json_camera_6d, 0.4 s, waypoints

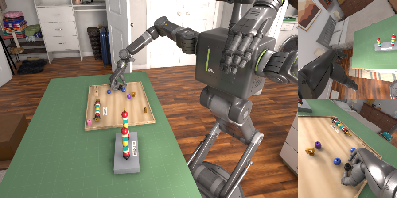R -183 -59 1354, 20 94 28, -76 33 -56, 22, tips 17 21 106, 17 73 108, 6 43 74, -10 40 66, -22 39 60. L 234 -100 570, 1 86 51, 77 -33 55, 96, tips 15 12 123, 21 -106 124, 4 -106 125, -13 -107 122, -28 -104 102. Base. Camera 643, 0 -86 -51
{"right": {"position": [-0.183, -0.059, 1.354], "rotation": [0.623, 0.100, -0.776, -0.756, 0.331, -0.564], "gripper": 0.022, "thumb": [0.017, 0.021, 0.106], "index": [0.017, 0.073, 0.108], "middle": [0.006, 0.043, 0.074], "ring": [-0.010, 0.040, 0.066], "little": [-0.022, 0.039, 0.060]}, "left": {"position": [0.234, -0.100, 0.570], "rotation": [-0.640, -0.386, 0.664, 0.768, -0.328, 0.550], "gripper": 0.096, "thumb": [0.015, 0.012, 0.123], "index": [0.021, -0.106, 0.124], "middle": [0.004, -0.106, 0.125], "ring": [-0.013, -0.107, 0.122], "little": [-0.028, -0.104, 0.102]}, "base": [0.000, 0.000, 0.000]}

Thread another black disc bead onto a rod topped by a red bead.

{"right": {"position": [-0.183, -0.058, 1.354], "rotation": [0.623, 0.100, -0.776, -0.756, 0.331, -0.564], "gripper": 0.015, "thumb": [0.018, 0.026, 0.106], "index": [0.018, 0.068, 0.108], "middle": [0.006, 0.043, 0.074], "ring": [-0.010, 0.040, 0.066], "little": [-0.021, 0.039, 0.059]}, "left": {"position": [0.234, -0.100, 0.570], "rotation": [-0.640, -0.387, 0.664, 0.768, -0.329, 0.549], "gripper": 0.096, "thumb": [0.015, 0.012, 0.123], "index": [0.021, -0.106, 0.124], "middle": [0.004, -0.106, 0.125], "ring": [-0.013, -0.107, 0.122], "little": [-0.028, -0.104, 0.102]}, "base": [0.000, 0.000, 0.000]}
